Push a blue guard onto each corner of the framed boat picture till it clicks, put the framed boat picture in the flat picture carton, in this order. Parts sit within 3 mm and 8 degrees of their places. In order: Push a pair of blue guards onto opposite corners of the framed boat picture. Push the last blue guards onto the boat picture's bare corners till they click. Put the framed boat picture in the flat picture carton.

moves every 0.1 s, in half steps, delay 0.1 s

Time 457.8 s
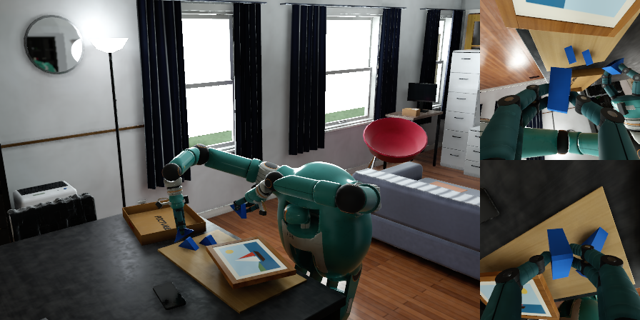C516 R437683657516598485480518596023t500480645i512520646m488520646e449628737 L499662661449565557416477451023t500520645i512480646m488480646e581623579

R516492492475484480500 L560488421494524528500
R516498492474484482500e503506518 L560494421492524529500
R518502491475484484500 L560500421492524529500
R518506491475486484500 L562502421492522531500
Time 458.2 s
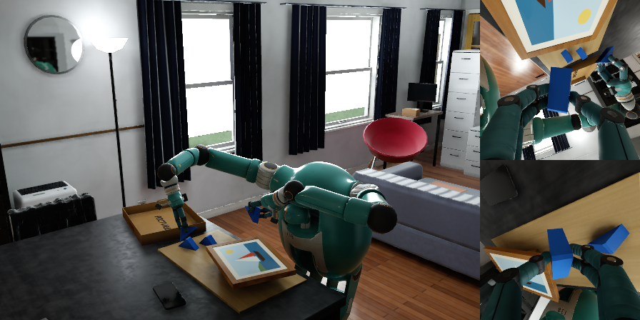C516 R440682655532590470473539588023t500480645i512520646m488520646e449630742 L512660644447557563416457468023t500520645i512480646m488480646e603635569

R516512492472486483500 L562508421492522531500
R516514492472486483500 L560510421491522531500
R514516492473486485500 L558514422491520531500
R514516492471488485500 L558520422491520533500
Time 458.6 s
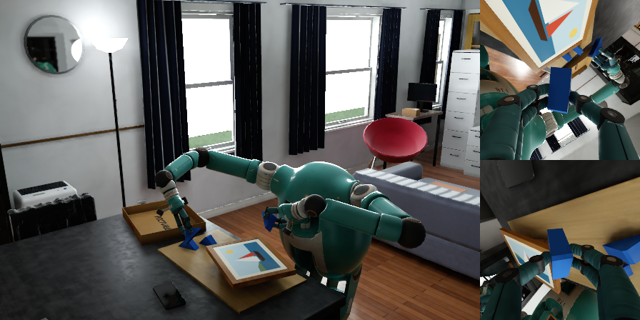C516 R445684653546578457471559575023t500480645i512520646m488520646e449633745 L525661627445548568424437483023t500520645i512480646m488480646e625648568

R515518494469488486500 L558526422491520533500e580536519
R513520495469488486500 L557534425491518533500e568532521
R510522494469490486500 L556540427491516533500e560534522
R510522494469490486500 L551548431491516533500e546538521
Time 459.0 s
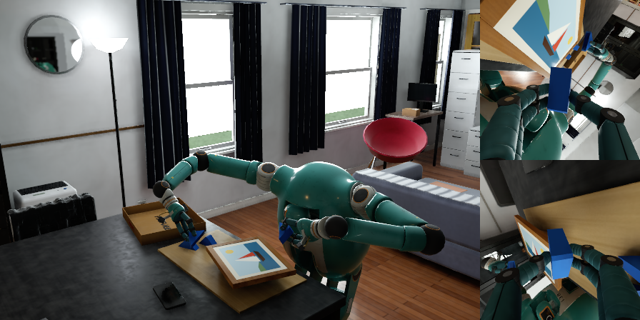C516 R448688652558561446472577558023t500480645i512520646m488520646e449638748 L538667611443539573441419497023t500520645i512480646m488480646e643656572

R512524493470492488500 L545556433489516534500e535544519
R511522496470492488500 L540564442490514536500e524550517
R509524496470492488500 L533572451491514533500
R509520496470494490500 L522572464492512531500
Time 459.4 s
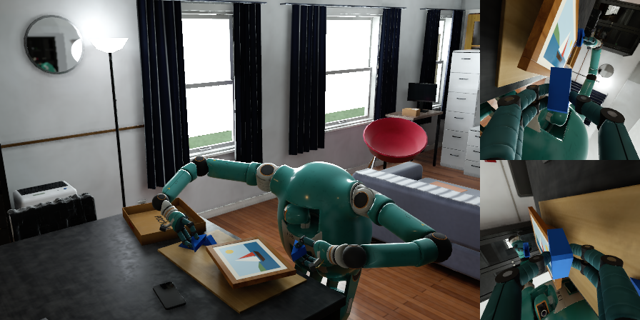C516 R450692650567542438477590537023t500480645i512520646m488520646e448645748 L547679598443529577464407508023t500520645i512480646m488480646e651665576

R509520496473496491500 L513570473494510528500
R507516497478496493500e497524493 L507564485494508524500
R506514498483496494500 L501554491494506519500
R504508499488498496500 L500538496494504513500
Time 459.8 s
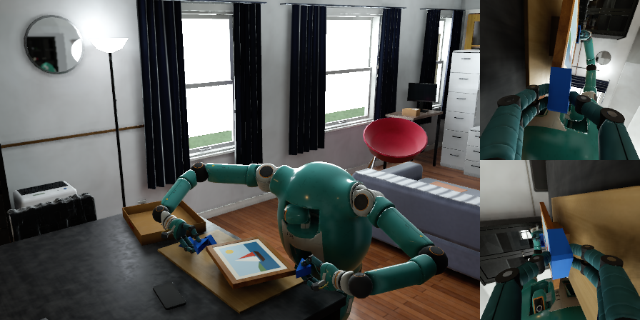C516 R452695649571526434482597519023t500480645i512520646m488520646e447652747 L550693592443521579484402514023t500520645i512480646m488480646e651678579

R502508499 L499522498496502506500
R500502500497500499500 L499508498
L500504500500500500500
hold
